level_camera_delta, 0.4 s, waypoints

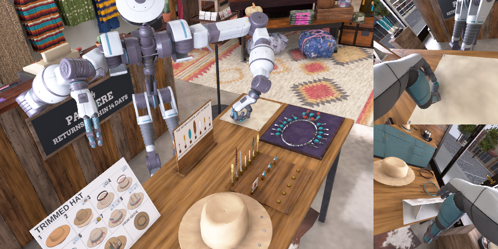R -418 678 1001, 0 100 0, 27 0 -96, 119, tips 21 -14 152, 30 130 154, 6 130 155. L 216 1060 1556, 4 100 1, 97 -4 24, 0, tips 24 -42 133, 27 -73 136, 9 -54 87. Base. Camera 1067, -6 56 83, 100 10 0

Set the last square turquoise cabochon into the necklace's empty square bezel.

R500500500t500500500 L538465465500495500499t501496499i501503499m500499498 B500500500
